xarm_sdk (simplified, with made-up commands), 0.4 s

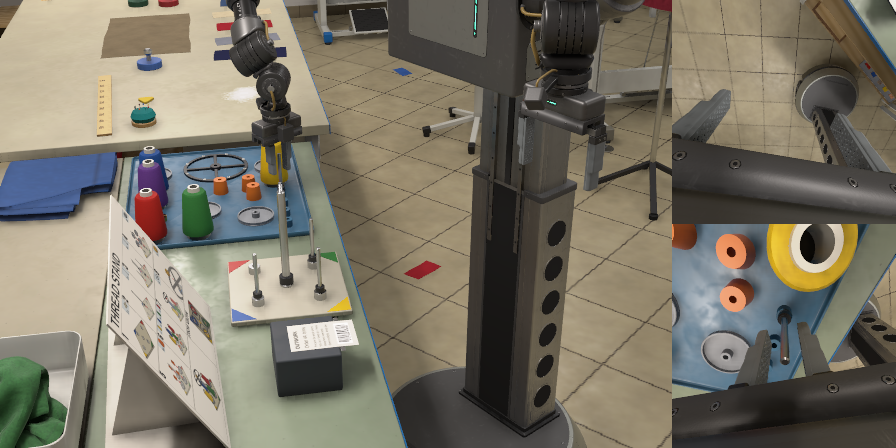R 268 -409 83, 0 0 -100, -100 -3 0, 30. L 366 478 412, 0 0 -100, 0 -100 0, 110. Base. Camera 1359 1268 984, -53 -71 -47, -79 61 -3
right.set_servo_cartesian([267.8, -408.7, 83.3, 179.8, 0.0, -88.1])
right.set_gripper_position(231)
left.set_servo_cartesian([366.4, 477.7, 411.9, 180.0, 0.0, 0.0])
left.set_gripper_position(850)
base.move(0.0, 0.0, 0.0)

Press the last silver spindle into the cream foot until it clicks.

right.set_servo_cartesian([268.0, -408.7, 83.0, 179.9, 0.0, -88.2])
right.set_gripper_position(0)
left.set_servo_cartesian([366.8, 477.8, 411.7, 180.0, 0.0, 0.0])
